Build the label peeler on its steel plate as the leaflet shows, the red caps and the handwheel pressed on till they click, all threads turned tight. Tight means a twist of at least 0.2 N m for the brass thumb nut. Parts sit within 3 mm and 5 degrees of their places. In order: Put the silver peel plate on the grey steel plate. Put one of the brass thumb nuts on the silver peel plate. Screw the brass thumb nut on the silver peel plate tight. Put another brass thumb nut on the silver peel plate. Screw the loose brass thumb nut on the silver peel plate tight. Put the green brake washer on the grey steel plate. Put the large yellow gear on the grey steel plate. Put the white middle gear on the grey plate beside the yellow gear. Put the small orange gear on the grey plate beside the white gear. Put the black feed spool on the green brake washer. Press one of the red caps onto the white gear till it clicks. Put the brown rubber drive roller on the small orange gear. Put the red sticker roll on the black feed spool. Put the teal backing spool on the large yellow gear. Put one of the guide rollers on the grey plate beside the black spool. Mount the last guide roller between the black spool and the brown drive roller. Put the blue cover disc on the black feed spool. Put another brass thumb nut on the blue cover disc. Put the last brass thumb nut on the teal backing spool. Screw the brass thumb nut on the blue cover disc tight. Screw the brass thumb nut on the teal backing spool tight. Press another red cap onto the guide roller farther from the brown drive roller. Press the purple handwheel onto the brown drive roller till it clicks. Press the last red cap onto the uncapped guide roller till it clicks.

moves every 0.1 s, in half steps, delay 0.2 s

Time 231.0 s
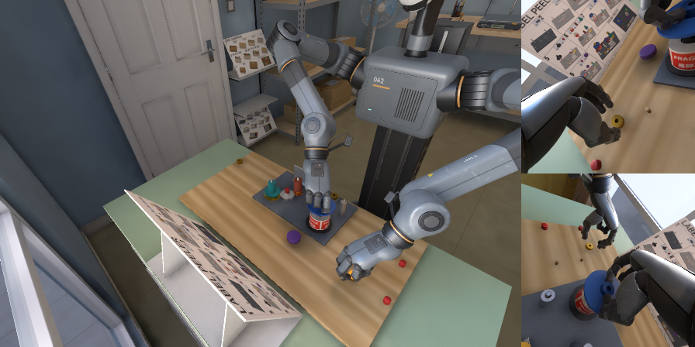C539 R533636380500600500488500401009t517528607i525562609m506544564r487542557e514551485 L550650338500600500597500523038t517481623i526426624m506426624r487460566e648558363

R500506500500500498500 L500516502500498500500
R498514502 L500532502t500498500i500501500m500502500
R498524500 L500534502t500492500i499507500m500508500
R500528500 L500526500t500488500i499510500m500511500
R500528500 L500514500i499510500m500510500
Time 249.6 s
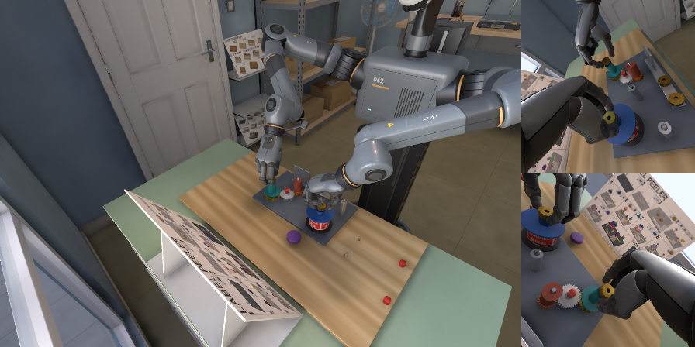C539 R501637415500600501463501407030t516524623i526570624m506570624r487541561e509558523 L535636380500600500588500453023t517473623i525433625m506435625r487460567e635552368

R498498500500438500500t500499500e491518490 Lt503471488i499517495m500516493r500500497
R500500500500432500500r500500502e481548489 Lt502479492i499513496m500512495r500500497
R500502500500428500500e477566485 L498498500t502482494i499510497m500510496
R500500502500420498500 Lt502485496i499509498m500509497r500500497
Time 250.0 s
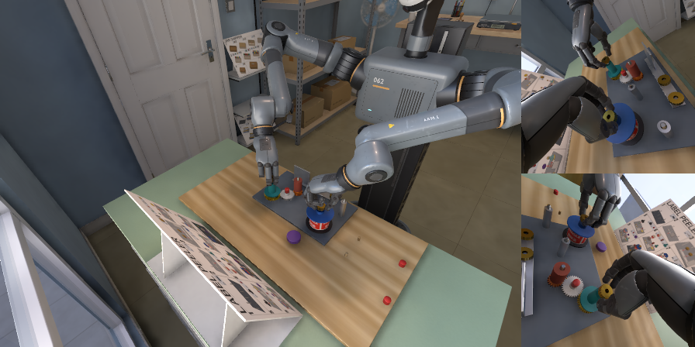C539 R500636415500600501511501401030t517524623i526570624m506570624r487541566e509557521 L535636380500600500588500453017t517469623i525435624m506436624r487460563e636552368

R500500502500406498500 Lt502486496i499508498m500508497
R500500498500398498500t500504500i500496500m500496500 Lt502485496r500499497
R500502498502396500500 Lt501488497i500506499m500506498
R500500500502418500500i500496500m500496500 Li500505498r500499498
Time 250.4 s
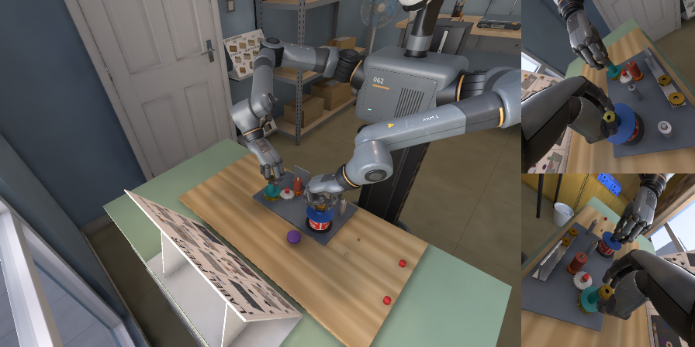C539 R500636415500600499566499425031t516523623i526570624m506570624r487540567e505569514 L535636380500600500588500453019t517471623i525436625m506437624r487460560e635552368

R500500502502460500500t500503500i500496500m500495500 Li500506498r500499498
Ri500499500m500499500 Lt501486496
Rt502518495i499492498m500493497r500500498 Lt501484496i499508498m500508497r500499499
Rt503527490i499488496m500489495r500500497 Lt501488497i500506499m500506498
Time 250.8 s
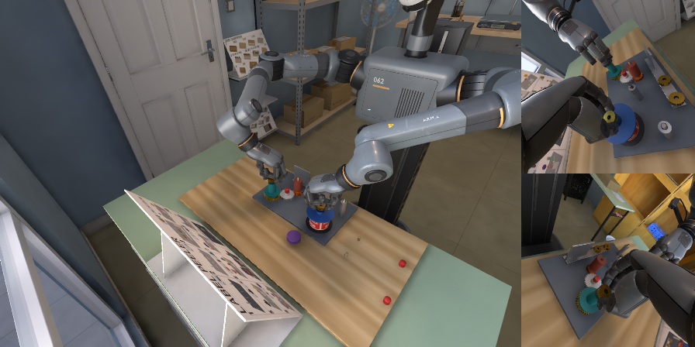C539 R500636415501600499596498471023t517526623i525566624m506566624r487540567e504576500 L535636380500600501588500452019t517471623i525435624m506436624r487458557e635552368

R500500500502522500500t503524491m500490495e499490516 L500500500500522500500
R500500500502560500500t503523492i499487496m500489496r500500497 L500500500498564500500t501487496e479564481
R502498502500590502500t504526491i499486495m500488495r500500497 L500500498500596500500t501485496i499507498m500507497
R500500502500600502500t504526490i499485495 L498500498500608498500t501484496e426574506
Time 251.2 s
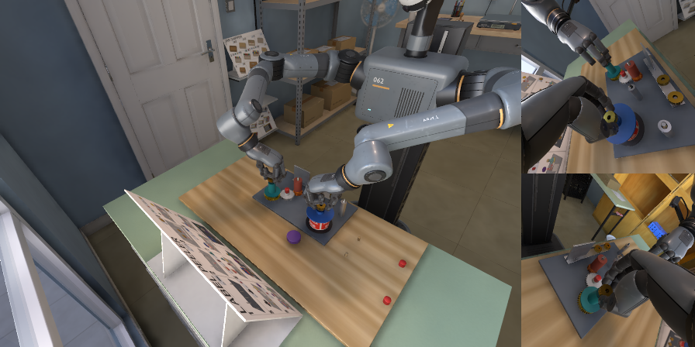C539 R500636415501600500594499465018t516530622i525564624m506564623r487541564e504575501 L535636380500600500585500447019t517471623i525435625m506436625r486457556e635554367

R500500502498596500500t504528489m500487495r500500497 L498500498500604500500t501485496
R500500502498586502500t504525491i499486496m500488496e517454553 L498500500502592500500t501486496e416540533
R500500500500578502500t504523492i499487496m500489496r500500497 L498502500502584498500t501487496
R500500500500572500500t504521493i499488496r500501497 L498500500500580498500
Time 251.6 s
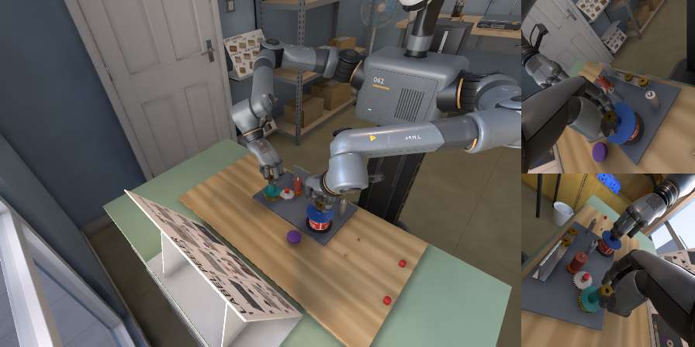C539 R500636415500600501550501413017t516530623i525564624m506563623r487541561e505568518 L535636380500600499527499404019t517471623i525435625m506436625r486457556e622570367

R500500500498570500500t504520494i499489497m500491497 L498500500498576498500t501488496e433518550
R502500500498568500500t503518495i499490497m500492497 L500500500498574500500m500507497
R502500500500574502500t503516495i499491497m500493497r500501499e496520508 L500500500498580500500t501487496e441506554
R502500500500582502500t503515495i499492497m500493497 L498500500498588498500t501485496i499508498m500508497
